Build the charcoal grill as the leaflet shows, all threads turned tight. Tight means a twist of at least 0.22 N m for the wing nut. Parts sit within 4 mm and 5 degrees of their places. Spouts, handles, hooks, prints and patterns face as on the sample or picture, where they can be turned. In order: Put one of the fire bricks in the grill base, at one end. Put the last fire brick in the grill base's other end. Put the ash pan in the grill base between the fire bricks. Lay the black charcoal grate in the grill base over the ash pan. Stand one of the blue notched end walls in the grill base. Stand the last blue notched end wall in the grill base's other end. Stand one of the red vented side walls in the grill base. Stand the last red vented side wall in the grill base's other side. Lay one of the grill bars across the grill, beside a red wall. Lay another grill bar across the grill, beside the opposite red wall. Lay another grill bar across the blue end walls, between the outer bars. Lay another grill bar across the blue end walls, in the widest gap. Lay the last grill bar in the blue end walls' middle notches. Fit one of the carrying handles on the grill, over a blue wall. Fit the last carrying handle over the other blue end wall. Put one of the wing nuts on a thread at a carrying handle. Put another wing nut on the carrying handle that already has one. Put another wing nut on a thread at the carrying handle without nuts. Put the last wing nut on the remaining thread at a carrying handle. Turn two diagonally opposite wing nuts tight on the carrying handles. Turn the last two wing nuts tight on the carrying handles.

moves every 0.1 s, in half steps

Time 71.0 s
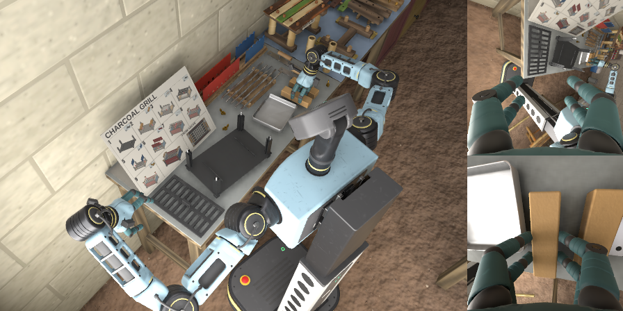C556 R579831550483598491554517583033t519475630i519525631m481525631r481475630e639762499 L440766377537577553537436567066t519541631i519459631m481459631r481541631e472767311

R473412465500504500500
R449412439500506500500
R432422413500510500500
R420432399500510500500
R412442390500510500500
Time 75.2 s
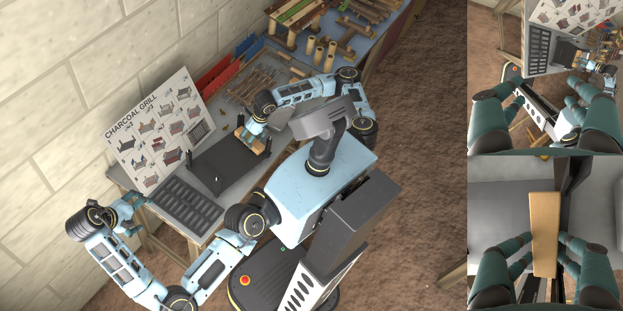C556 R526826485484599498572513568033t519475630i519525631m481525631r481475630e608767506 L440766376537577553537436567066t519541631i519459631m481459631r481541631e472767311

R504514499
R504510501
Rt500529488m500455472
hold
hold
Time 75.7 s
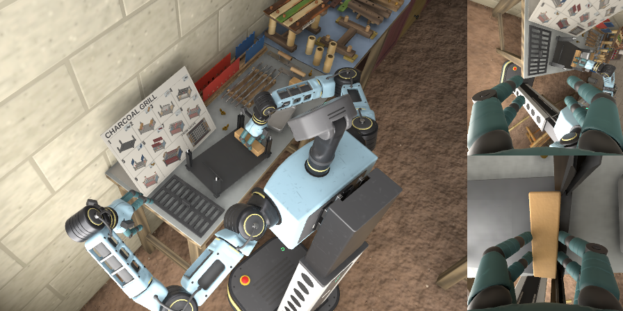C556 R526828485485599498572512568034t519475630i519525631m481525631r481475630e608768506 L440766376537577553537436567066t519541631i519459631m481459631r481541631e472767311

R502500499t500523492i500464482m500464482r500535483
Rt500508498i500487496m500487496r500513496
Rt500499500i500501500m500501500r500499500
Rt500497500i500503500m500503500r500497500
Rt500496500i500504500m500504500r500496500
hold
Ri500503500m500503500r500497500
Ri500503500
R502498501t500499501m500502500
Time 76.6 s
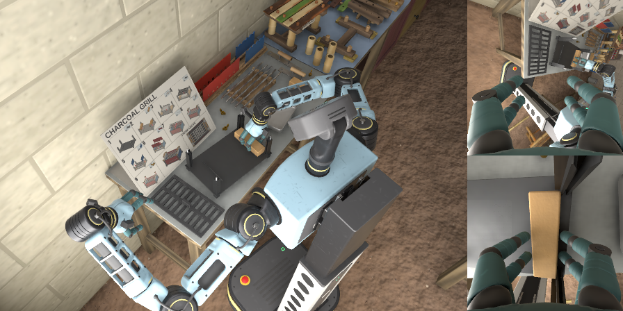C556 R526828485485599498572512568044t519470630i519530631m481530631r481470631e608768506 L440766376537577553537436567066t519541631i519459631m481459631r481541631e472767311

R504488501t500498501r500498500
R505474504t500499501i500500501r500500501
R514454515501498498500i500499500
R526442531i500499500
R549448559501496496500
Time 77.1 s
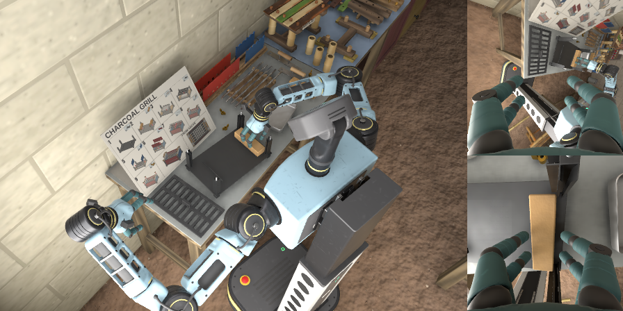C556 R527823487485599499572512568046t519469631i519531631m481531631r481469631e610765506 L440766376537577553537436567066t519541631i519459631m481459631r481541631e472767311

R569462583501494496500
R584480602502494494500
R590492612502494494500e580476484
R593498615502494494500
R593500615502492494500
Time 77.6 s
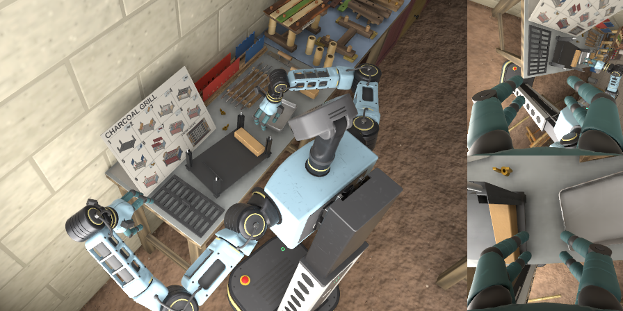C556 R542819505488599499570509571046t519469631i519531631m481531631r481469631e625761504 L440766376537577553537436567066t519541631i519459631m481459631r481541631e472767311

R595502616502492492500
R595502614502492492500
R595500616502494492500
R595500616502494492500
R595500616502494492500
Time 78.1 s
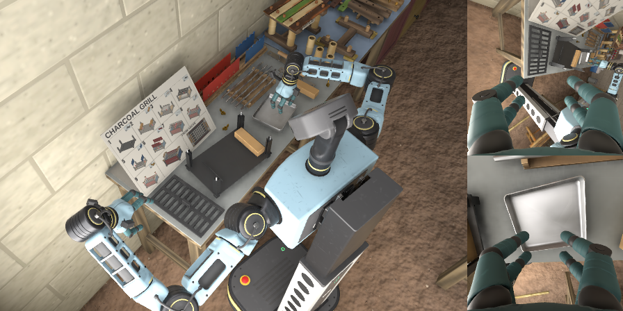C556 R559819528492600499566506575046t519469631i519531631m481531631r481469631e635759501 L440766376537577553537436567066t519541631i519459631m481459631r481541631e472766311

R595502616502492492500
R593502615
R594502613504492495500
R594502613504492493500
R590506610504492493500
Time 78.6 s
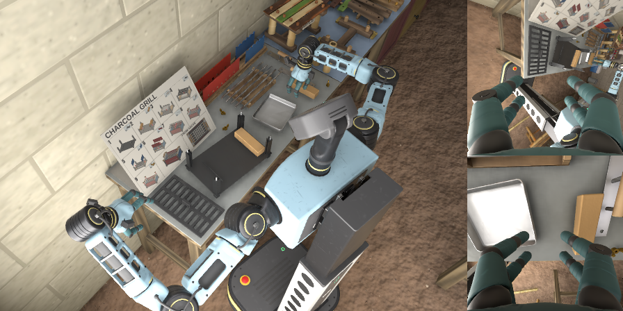C556 R577819550496600499563503578046t519469631i519531631m481531631r481469631e636759500 L440766376537577553537436567066t519541631i519459631m481459631r481541631e472766311

R581514599502494492500
R565524582
R545532553
R525532528503498497500
R509524511
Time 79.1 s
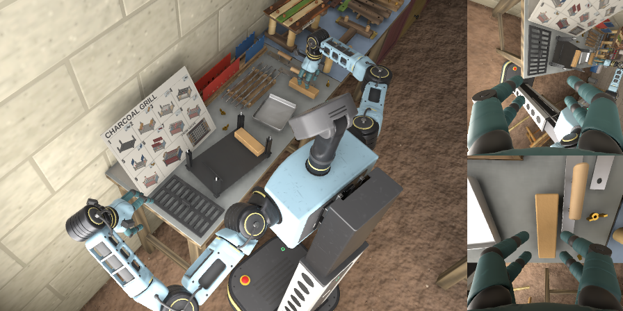C556 R589824565499600499561501580046t519469631i519531631m481531631r481469631e632761502 L440766376537577553537436567066t519541631i519459631m481459631r481541631e472766311

R503512503
hold
hold
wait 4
R499500498
hold
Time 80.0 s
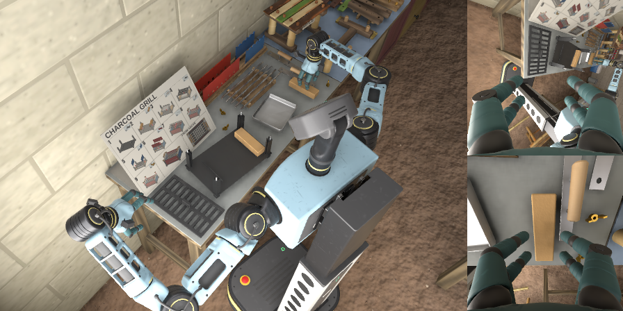C556 R589825566500600500560500580046t519469631i519531631m481531631r481469631e631761502 L440766376537577553537436567066t519541631i519459631m481459631r481541631e472766311

hold
hold
R501508496
R501520496
R501532496
R501540496
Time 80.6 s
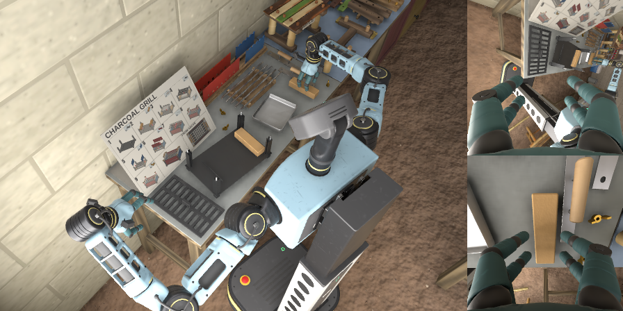C556 R589828565500600500560500580046t519469631i519531631m481531631r481469631e631762502 L440766376537577553537436567066t519541631i519459631m481459631r481541631e472766311

R501540498e491506503
R501534498
R502522499
hold
hold
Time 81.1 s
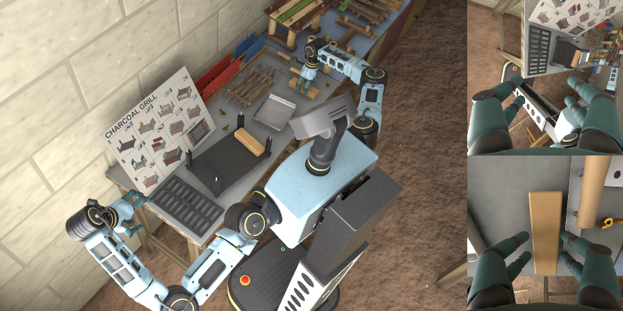C556 R589834565500600500560500580046t519469631i519531631m481531631r481469631e630763502 L440766376537577553537436567066t519541631i519459631m481459631r481541631e472766311

hold
hold
Rt500505500i500495500m500490500r500506500
hold
Rt500505500i500495500m500495500r500506500
Rt500505500i500495500m500501500r500501500
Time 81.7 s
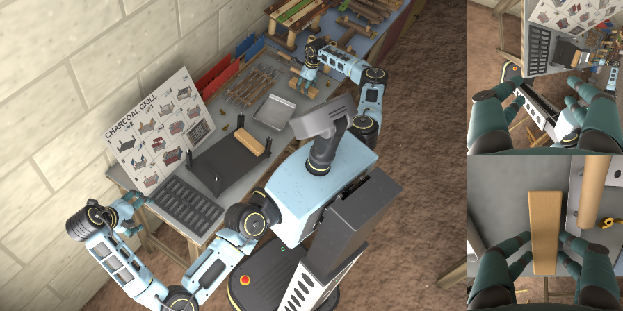C556 R589834565500600500560500580037t519473631i519527631m481527631r481473632e630763502 L440766376537577553537436567066t519541631i519459631m481459631r481541631e472766311

Rt500505499i500492498m500491498r500510497
Rt500517494i500473490m500471489r500529489
Rt500528488i500458478m500457477r500543477
Rt500530486i500456475m500455473r500545474
R501490498t500528487m500456474r500544475
R501478498i500457476m500456475r500543476
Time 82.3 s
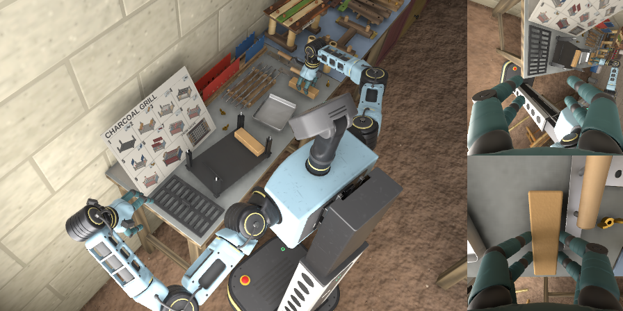C556 R589834565500600500560500580033t519476630i519525631m481525631r481476631e630763502 L440766376537577553537436567066t519541631i519459631m481459631r481541631e472766311

R501458498t500527488i500458476m500457475r500542476
R501434498
R500406494
R496382486
R487374467500502500500
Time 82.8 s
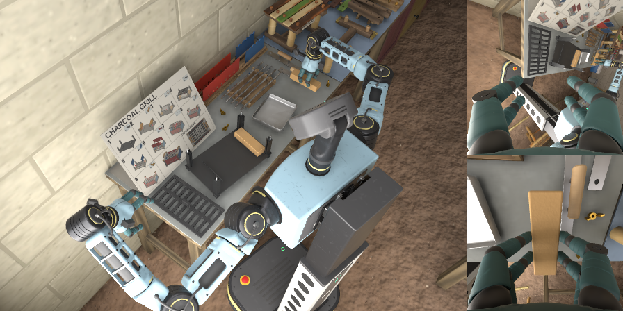C556 R588819564500600501560500580033t519476630i519525631m481525631r481476631e632759502 L440766376537577553537436567066t519541631i519459631m481459631r481541631e472766311

R475382438
R460408409498504499500
R449436385498504499500
R443460368498504499500
R441474361500504500500
